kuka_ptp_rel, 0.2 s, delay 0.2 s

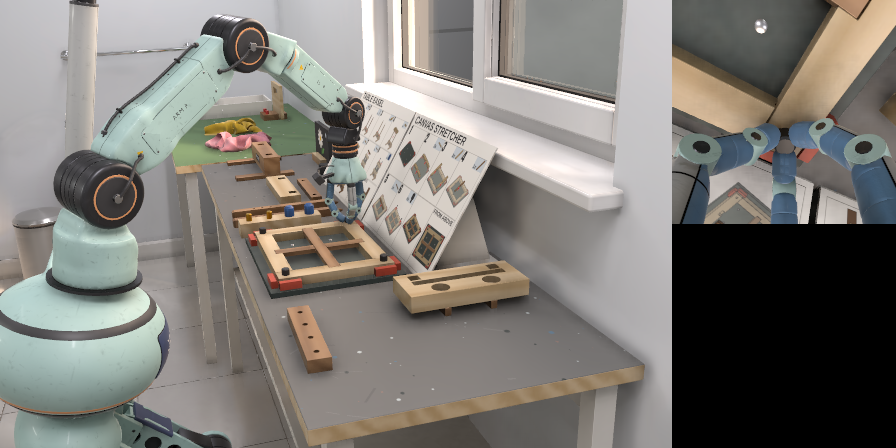R joints -30 39 79 -6 52 -57, 486 298 46, 1 1 -100, -1 100 1, 9, tips 0 -12 146, 12 6 146, -10 6 146. Torso joints 190. Base. Camera 74 -1296 585, 22 92 -32, 97 -25 -5

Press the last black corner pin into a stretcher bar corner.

PTP_REL {A1 -0.18, A2 -0.95, A3 0.10, A4 0.03, A5 0.84, A6 0.08}
GRIP(26.2)
SET_thumb({thumb_x 0.0, thumb_y -11.1, thumb_z 0.2})
SET_index({index_x 9.1, index_y 5.7, index_z 0.2})
SET_middle({middle_x -9.3, middle_y 5.5, middle_z 0.4})
